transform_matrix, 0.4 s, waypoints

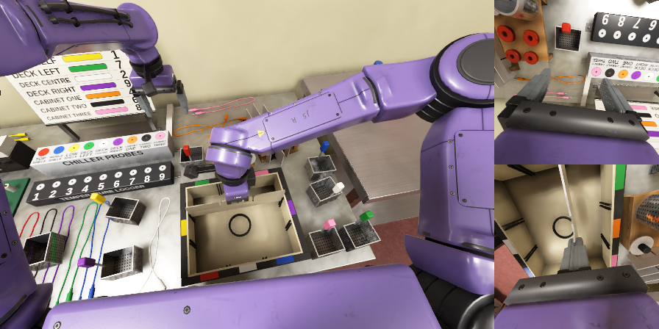R 334 1 132, 0 0 -100, 100 9 0, 2. L 591 180 217, 0 0 -100, 0 100 0, 94. Base. Head -6 57. Camera 120 -7 621, 54 -5 -84, -10 -100 0
right matrix: -0.089 0.996 0.001 0.334 0.996 0.089 0.003 0.001 0.003 0.001 -1.000 0.132; gripper: 0.002
left matrix: -1.000 0.000 0.000 0.591 0.000 1.000 0.000 0.180 0.000 0.000 -1.000 0.217; gripper: 0.094
base: 0.000 0.000 0.000
head: -0.100 1.000

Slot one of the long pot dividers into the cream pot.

right matrix: -0.089 0.996 0.001 0.334 0.996 0.089 0.008 0.001 0.008 0.001 -1.000 0.107; gripper: 0.000
head: -0.101 0.999
